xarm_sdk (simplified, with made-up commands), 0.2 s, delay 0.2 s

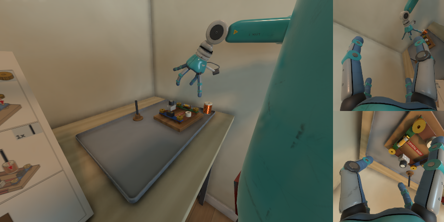R 395 -537 159, 52 0 -86, 18 98 12, 79, tips 0 -51 123, 96 0 108, 0 42 123, -94 0 110. L 339 -20 424, 28 -96 -7, -92 -25 -29, 126, tips 0 73 123, 73 0 123, 0 -73 123, -73 0 123. Base. Head -51 24. Camera 134 -72 251, 57 -71 -41, -78 -62 0
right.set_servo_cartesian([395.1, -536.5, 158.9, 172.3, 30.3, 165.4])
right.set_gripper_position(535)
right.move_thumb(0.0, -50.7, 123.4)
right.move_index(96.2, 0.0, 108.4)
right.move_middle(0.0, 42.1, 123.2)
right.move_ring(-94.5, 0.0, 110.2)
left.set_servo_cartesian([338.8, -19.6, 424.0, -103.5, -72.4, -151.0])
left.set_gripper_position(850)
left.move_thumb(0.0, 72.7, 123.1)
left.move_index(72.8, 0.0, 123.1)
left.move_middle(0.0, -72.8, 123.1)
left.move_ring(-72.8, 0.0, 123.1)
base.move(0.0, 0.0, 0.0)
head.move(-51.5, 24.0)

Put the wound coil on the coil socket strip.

right.set_servo_cartesian([310.3, -592.7, 141.7, 178.1, 24.1, 160.0])
right.set_gripper_position(386)
right.move_thumb(0.0, -35.8, 123.4)
right.move_index(95.9, 0.0, 108.1)
right.move_middle(0.0, 32.0, 123.2)
right.move_ring(-96.4, 0.0, 108.2)
left.set_servo_cartesian([338.7, -19.6, 424.4, -103.4, -72.3, -151.0])
base.move(-0.1, 0.0, 0.0)
head.move(-51.4, 23.9)
